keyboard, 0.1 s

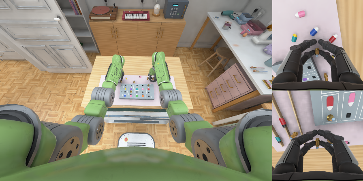R 155 724 515, 1 100 0, -99 0 11, 0, tips 18 -6 146, 18 6 146, -18 11 146, -18 -13 146. L -159 746 525, -13 99 5, 35 0 94, 3, tips 18 8 147, 18 -10 147, -18 -14 147, -18 11 148. Base. Camera 785, 0 88 48, 100 0 0

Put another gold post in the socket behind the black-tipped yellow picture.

L> r2 x3 ring 0 -1 -1
